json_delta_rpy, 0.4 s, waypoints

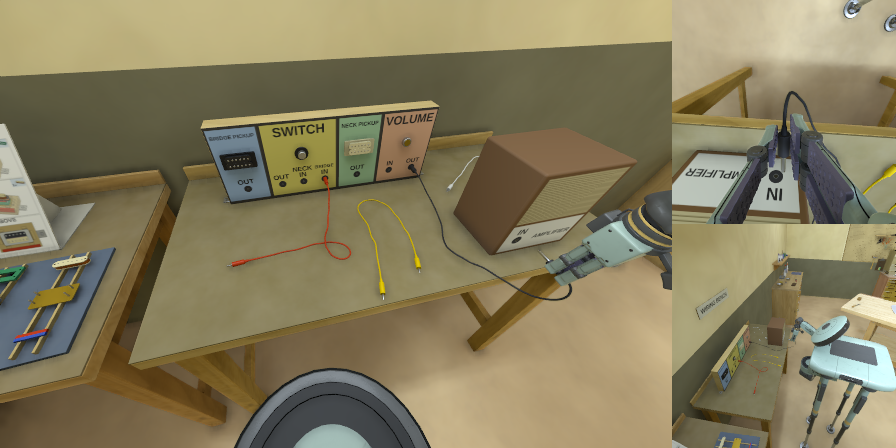R 496 -462 87, 20 2 -98, -25 97 -3, 13. Base. Head -2 45. Camera 237 -3 486, 71 -2 -70, -3 -100 0

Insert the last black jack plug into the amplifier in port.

{"arm": {"position": {"x": 32.1, "y": -2.5, "z": -24.4}, "rotation": {"roll": 1.3, "pitch": 3.3, "yaw": 0.1}, "grip": 0.00}, "head": {"pan": 0.1, "tilt": 0.0}}
